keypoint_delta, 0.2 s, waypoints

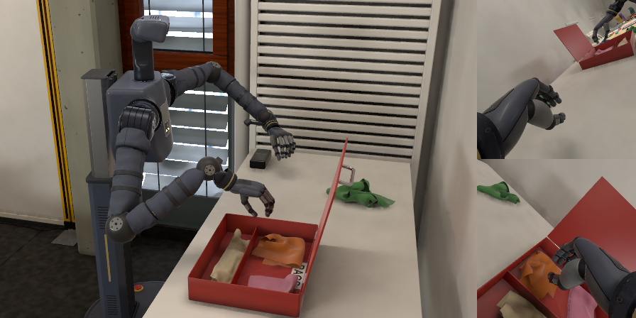R 73 809 1554, 31 95 0, 95 -31 1, 24, tips 15 28 124, 21 66 125, 4 66 125, -12 67 122, -28 69 109. L 177 840 2101, 13 83 -55, -43 55 72, 21, tips 15 -28 125, 21 -64 126, 4 -65 126, -13 -64 121, -28 -67 110. Base. Camera 1747, 0 38 93, 100 0 0

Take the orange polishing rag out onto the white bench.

R509506502481504499506499500t500493500i500507500m500507500r500507500l501507500 L500500500502498497498503504t500500500i500500500m500500500 B500500500
